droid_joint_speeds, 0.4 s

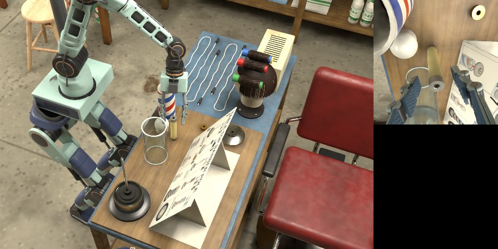R joints -8 15 6 119 -32 48 107, 453 -8 135, 11 -35 -93, 95 31 0, 60. Torso joints 304. Base. Camera 900 -1014 1446, -23 59 -77, 93 38 1

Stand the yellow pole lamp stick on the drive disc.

[0.00, 0.00, 0.00, 0.01, -0.01, -0.01, -0.02, 0.86, 0.000, 0.000, 0.000, 0.000]
